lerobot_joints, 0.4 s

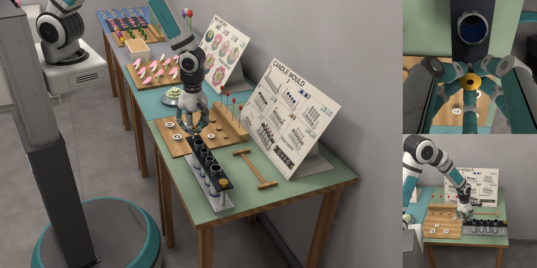R joints 51 33 118 0 29 -167, 349 -352 133, 0 0 -100, -45 89 0, 21, tips 0 -18 146, 19 -6 146, 11 15 147, -11 15 146, -18 -6 146. Torso joints 785. Camera -177 -1219 799, 45 69 -56, 84 -54 0
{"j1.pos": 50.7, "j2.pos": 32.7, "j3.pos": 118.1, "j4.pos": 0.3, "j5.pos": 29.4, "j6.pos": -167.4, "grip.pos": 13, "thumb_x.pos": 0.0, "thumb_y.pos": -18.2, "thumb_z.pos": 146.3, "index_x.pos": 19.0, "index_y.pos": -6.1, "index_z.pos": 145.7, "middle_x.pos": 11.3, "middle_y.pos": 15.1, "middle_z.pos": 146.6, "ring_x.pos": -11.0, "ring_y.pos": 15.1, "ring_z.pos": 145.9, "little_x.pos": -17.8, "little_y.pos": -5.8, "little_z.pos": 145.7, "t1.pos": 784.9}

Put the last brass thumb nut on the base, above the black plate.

{"j1.pos": 50.6, "j2.pos": 34.0, "j3.pos": 117.7, "j4.pos": 0.3, "j5.pos": 28.4, "j6.pos": -167.4, "grip.pos": 4, "thumb_x.pos": 0.0, "thumb_y.pos": -9.4, "thumb_z.pos": 142.0, "index_x.pos": 9.0, "index_y.pos": -3.2, "index_z.pos": 140.5, "middle_x.pos": 3.5, "middle_y.pos": 4.6, "middle_z.pos": 140.2, "ring_x.pos": -3.6, "ring_y.pos": 6.9, "ring_z.pos": 140.1, "little_x.pos": -7.1, "little_y.pos": -3.6, "little_z.pos": 140.0, "t1.pos": 784.9}
